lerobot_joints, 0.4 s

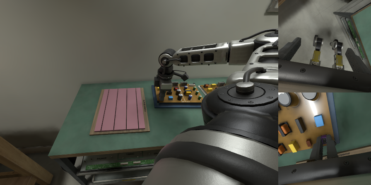R joints 64 99 -82 109 -91 73 -30, 301 -490 864, 0 1 -100, -64 77 0, 11. L joints 105 37 -91 111 -76 93 -106, 388 113 1022, 0 0 -100, 0 -100 0, 110. Torso joints 391. Base. Head -50 40. Camera 95 -66 1275, 49 -59 -64, -77 -64 0
{"right_j1.pos": 64.4, "right_j2.pos": 99.0, "right_j3.pos": -81.6, "right_j4.pos": 108.5, "right_j5.pos": -91.4, "right_j6.pos": 72.7, "right_j7.pos": -30.0, "right_grip.pos": 10, "left_j1.pos": 105.1, "left_j2.pos": 36.8, "left_j3.pos": -90.9, "left_j4.pos": 110.9, "left_j5.pos": -75.8, "left_j6.pos": 93.2, "left_j7.pos": -105.5, "left_grip.pos": 100, "t1.pos": 391.4, "forward.pos": 0.0, "left.pos": 0.0, "turn_left.pos": 0.0, "pan.pos": -50.1, "tilt.pos": 39.6}

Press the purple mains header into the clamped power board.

{"right_j1.pos": 65.3, "right_j2.pos": 99.7, "right_j3.pos": -79.8, "right_j4.pos": 109.0, "right_j5.pos": -90.5, "right_j6.pos": 75.2, "right_j7.pos": -30.3, "right_grip.pos": 23, "left_j1.pos": 105.0, "left_j2.pos": 36.9, "left_j3.pos": -91.0, "left_j4.pos": 111.0, "left_j5.pos": -75.9, "left_j6.pos": 93.2, "left_j7.pos": -105.5, "left_grip.pos": 100, "t1.pos": 391.8, "forward.pos": 0.1, "left.pos": -0.1, "turn_left.pos": 0.0, "pan.pos": -50.1, "tilt.pos": 39.6}
